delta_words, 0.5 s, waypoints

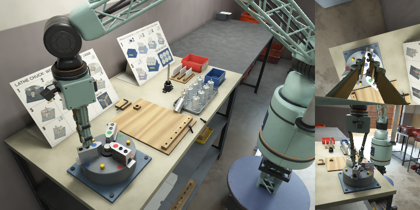R -235 527 545, -1 100 -1, -55 0 83, 17. Base. Camera 701, 0 58 81, 100 -1 0

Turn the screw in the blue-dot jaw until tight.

R left 1 down 21 tipaway 1 ccw 1 tipright 1 B500500500
